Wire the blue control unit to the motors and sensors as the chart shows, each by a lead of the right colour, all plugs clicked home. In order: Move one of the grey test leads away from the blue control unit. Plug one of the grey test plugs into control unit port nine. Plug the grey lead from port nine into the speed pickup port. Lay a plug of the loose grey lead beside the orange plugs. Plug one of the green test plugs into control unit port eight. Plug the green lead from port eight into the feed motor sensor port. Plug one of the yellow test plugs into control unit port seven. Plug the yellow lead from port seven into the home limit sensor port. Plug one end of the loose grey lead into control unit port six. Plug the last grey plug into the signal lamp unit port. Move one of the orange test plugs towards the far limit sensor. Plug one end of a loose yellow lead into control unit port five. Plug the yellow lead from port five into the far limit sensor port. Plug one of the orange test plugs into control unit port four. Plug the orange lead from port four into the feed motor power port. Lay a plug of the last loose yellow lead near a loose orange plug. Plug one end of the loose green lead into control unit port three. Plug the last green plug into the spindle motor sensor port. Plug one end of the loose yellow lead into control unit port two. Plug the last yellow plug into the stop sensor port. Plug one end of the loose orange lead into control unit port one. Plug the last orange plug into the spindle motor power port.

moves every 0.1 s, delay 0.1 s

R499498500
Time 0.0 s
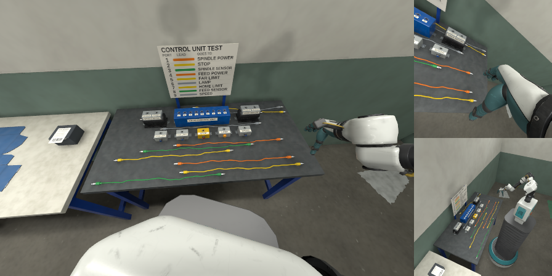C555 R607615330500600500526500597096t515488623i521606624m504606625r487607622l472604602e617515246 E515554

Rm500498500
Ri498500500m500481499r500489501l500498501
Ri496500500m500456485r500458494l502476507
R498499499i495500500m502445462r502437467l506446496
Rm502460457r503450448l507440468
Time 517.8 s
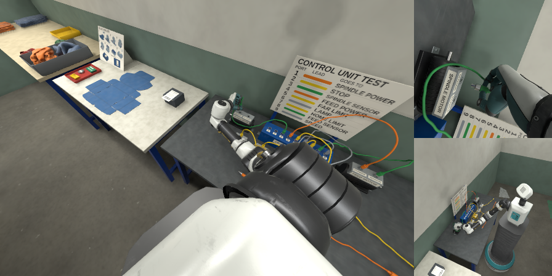C556 R557641410591538515484499599002t517534606i518558607m506545562r490543555l478542551e548619306 E461555

R504509503t504524485i505478486
R501511500501500499500
R500507498
hold
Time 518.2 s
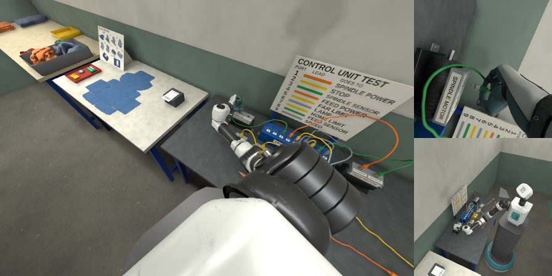C556 R558645411592535515485497599002t517534606i518558607m506545562r490543555l478542551e547619306 E461555

hold
Rt504523486i505479486
Rt503519489i504482489m500500499l500501500
Rt502515492i503486492r499501499l500501499
Rt502512494i502489494
Rl501500500
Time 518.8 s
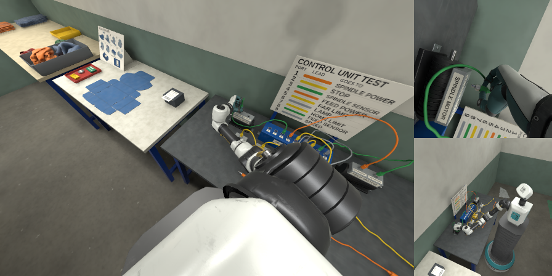C556 R558646411592535515485497599003t517534606i518558607m506545562r490543555l477542550e547619306 E461555

Rm500500501r500500501
hold
hold
R500497499
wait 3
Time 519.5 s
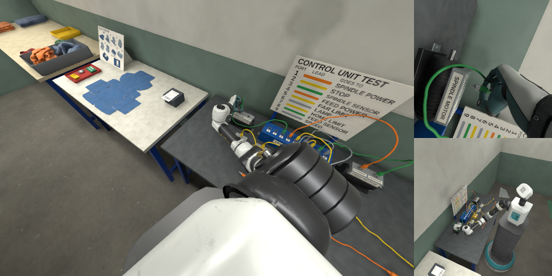C556 R559645411592535515485497599003t517534606i518558608m506545562r490544556l478542550e547619306 E461555

R500501499501500499500
R500505499503500499500
R500506499
R500505499502500499500
R500503499
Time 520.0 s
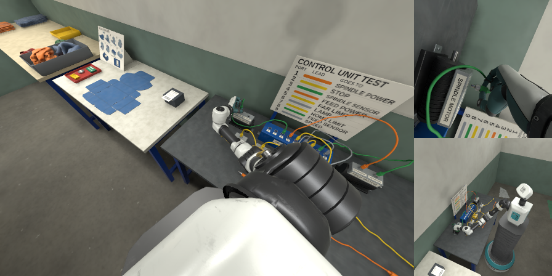C556 R559647411593534516485495599003t517534606i518558608m506545562r490544556l478542550e546619306 E461555

R499503499
R499502499
R500502499
hold
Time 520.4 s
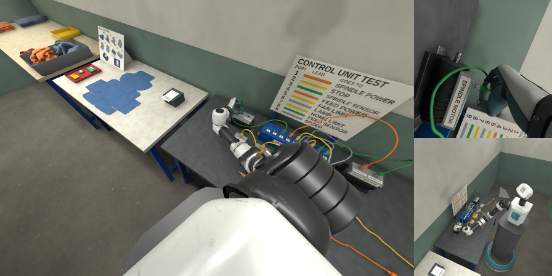C556 R559650411593533517484494599003t517534606i518558608m506545562r490544556l478542550e545619306 E461555

R500500499
Rt503515492i503486492
Rt503517491i503484491l500499501
Rt503521488i504481488
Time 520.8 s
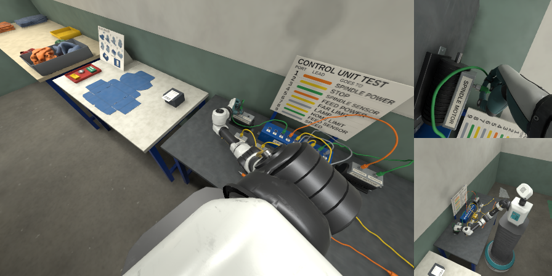C556 R559650411593533517484494599003t516534606i518558608m506545562r490544556l478542550e545619306 E461555

R500500499t504523486i505479486
R500502498501500499500t505524484i505477484
R500504498502500499500
R500507498502500500500t505524485
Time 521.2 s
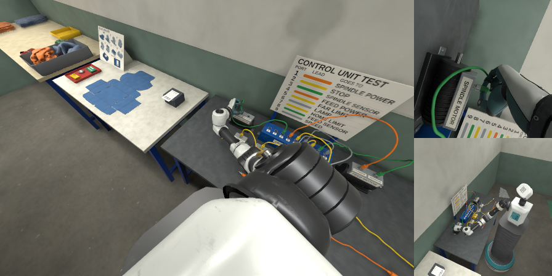C556 R559651411593532517484492598002t516535606i518558607m506545562r490544556l478542551e545620306 E461555

R500509498502500500500
R500512498502500500500
R500514498502500500500
R500514497502500501500
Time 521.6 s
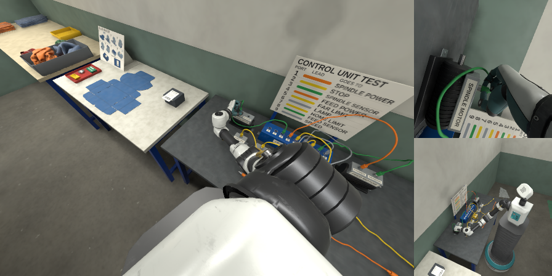C556 R559653412593531519484488598002t514535605i518558607m506545562r490544556l478542551e544620307 E461555

hold
hold
R501509498
R501505498496500499500
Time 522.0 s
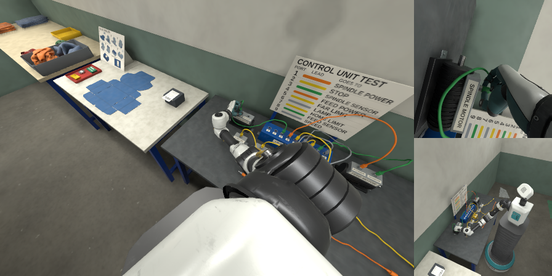C555 R559653412593532519484486598001t513536605i518558608m506545562r490544556l478542551e544620307 E461555

R500502499495500499500
R500499499495500498500
R500498499496501498500
R500497499497501499500
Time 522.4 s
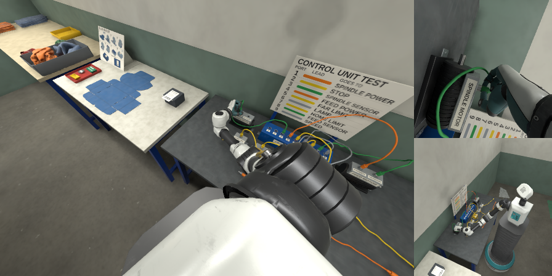C556 R559652411593532517484492598002t515535605i518558607m506545562r490544556l478542551e544620306 E461555

hold
hold
Rt504517490i504483490
R499498499t501506497i501493497
R494495498t500499500i500501500
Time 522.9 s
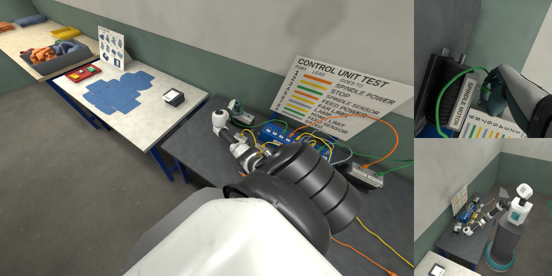C556 R559652411593532517485493599003t515534606i518558608m506545562r490544556l478542551e544620306 E461555

R488492496t500497500i500503500
R480488495t500495499i500504499
R474485494t499485500i498516499m500499505r500498503l501498502
R470483494t498482509i497524511m500498507r501496504l501498503
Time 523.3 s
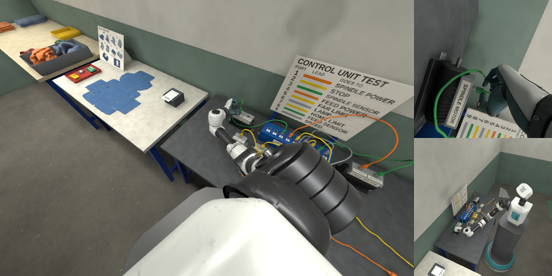C556 R552649410593532517485493599009t515530606i518563608m506545563r490544556l478541551e542620305 E461555

R468481493t499481513i497521513m500498507r500499504l501499505
R467481491499500501500t500488510m500500506r500499503l501499503
R470484488497501502500t500494504m500500505
R478488483492501504500t500497502r500500502l500500502
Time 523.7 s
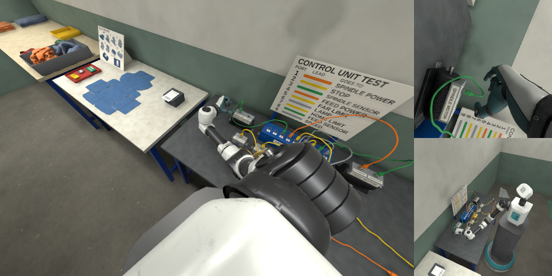C556 R538642406593534516485495599042t514508618i515587620m506543572r490540561l479539556e533622304 E461555

R487494479488501506500r500500502l500500502
R495498476486500508500t501499501r500500502
R498500475484500509500t501500500r500500502l501500502
R499501475484498509500r500500502
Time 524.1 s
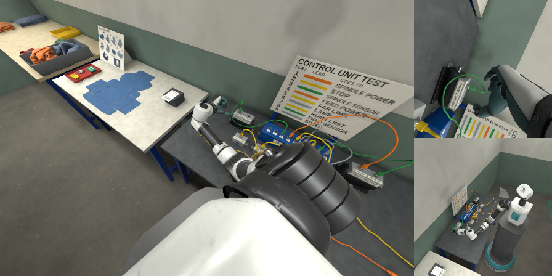C556 R534641397588547507485513598043t515507620i515587621m506543574r490541564l478539558e533623301 E461555

R498501475484497509500r500500502
R498501475484496509500l500500501
R498501476484494509500
R499501476485493509500
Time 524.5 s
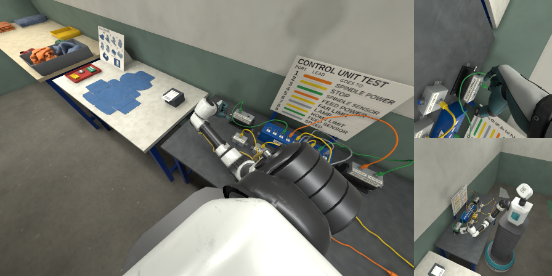C556 R533643388582557502477530593043t515507620i515587621m506543574r490541565l479539559e536624299 E461555

R499501476485492509500
R499500477486492509500
R499500478486491509500
R499501479487490508500
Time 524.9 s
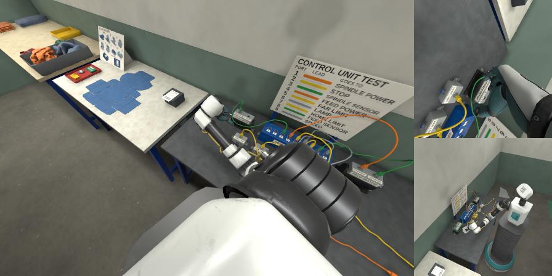C556 R533644378573568498461545581043t515507620i515587621m506543574r490541566l479539560e545624297 E461555

R499501479487490508500
R498501479487489508500
R498501480487488509500
R499501480488488509500
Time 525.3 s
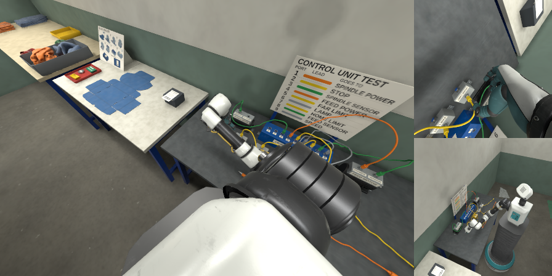C556 R532646368564576496441553561043t515507620i515587621m506543574r490541566l479539560e561619298 E461555

R499501481488489508500
R498501481488488508500
R498501482488488509500
R498501482489488509500
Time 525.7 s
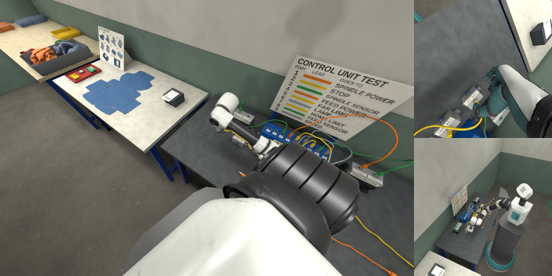C556 R531647360556583494425554539043t515507620i515587621m506543574r490541566l479539560e577608301 E461555

R498501482489487508500
R498501482489487508500
R498501483489487509500
R498501484489488509500
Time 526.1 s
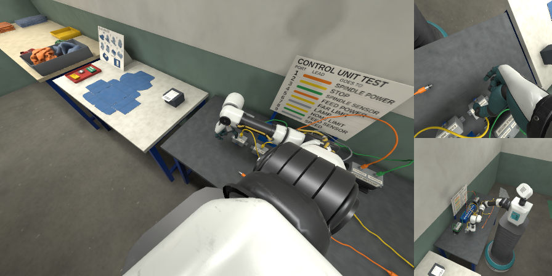C556 R530648352548587490414549515043t515507620i515587621m506543574r490541566l479539560e590591306 E461555

R497501484489488509500
R497501485489488509500
R498502485489487509500
R499502485489487509500
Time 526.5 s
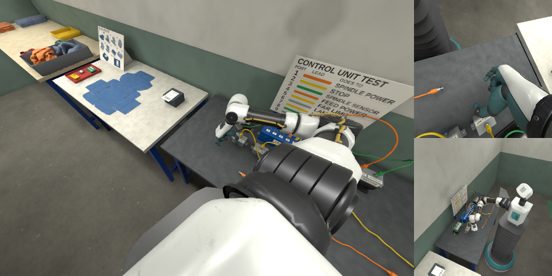C556 R529649345539591484408538491043t515507620i515587621m506543574r490541566l479539560e594579310 E461555

R499502485489487509500
R498501484489487509500
R498501484489488508500
R498501484489488508500
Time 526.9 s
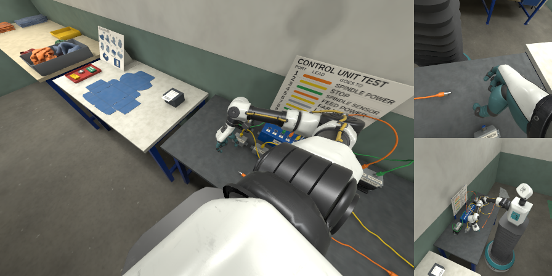C556 R529650338531592476408523468043t515507620i515587621m506543574r490541566l479539560e594580310 E461555

R498501485489488509500t500502497i500496493
R499501487490489508500t501511488i502488487
R499501490493492506500t501511488i502489489
R499500494496496503500t501509491i502490494
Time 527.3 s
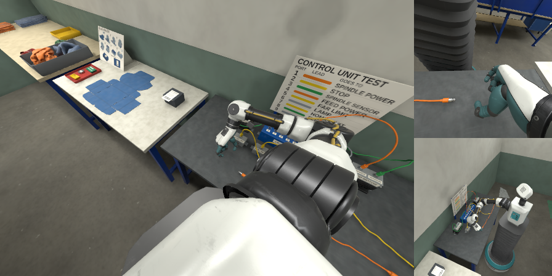C556 R528651333524592469412508453031t516515612i516577611m506543574r490541566l479539560e592586309 E461555

R499499497t501507497i501493499
Rt500504499
Ri500496500
R499499500t500501500
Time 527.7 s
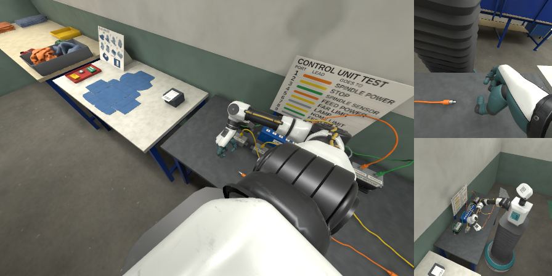C556 R528651332524592467413505451019t516523607i517569608m506543574r490541566l479539560e591588308 E461555

Rt501502500
Rt501504500
Rt500502499i500497499l500500499 B495498492
Rt500501500i500500499l501500500 B486494477
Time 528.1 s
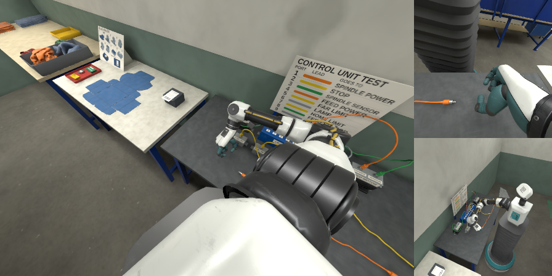C556 R528651332524591467413505452014t517526606i517567608m506543574r490541566l479539560e592588307 E461555

Rt500501500i500501500 B475490459
B467487446
B462485440
B463486442
